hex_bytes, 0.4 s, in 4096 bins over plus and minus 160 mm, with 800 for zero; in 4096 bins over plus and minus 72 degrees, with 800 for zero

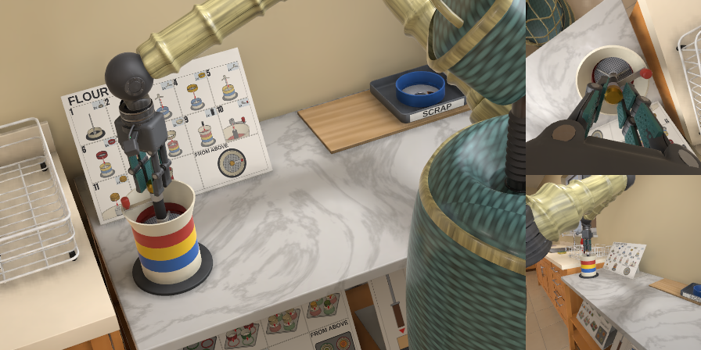R -321 976 1372, 0 100 0, -91 0 42, 27. Camera 1208, -6 58 81, 99 11 0

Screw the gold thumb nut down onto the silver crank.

7F38067FE8057F5D12D02
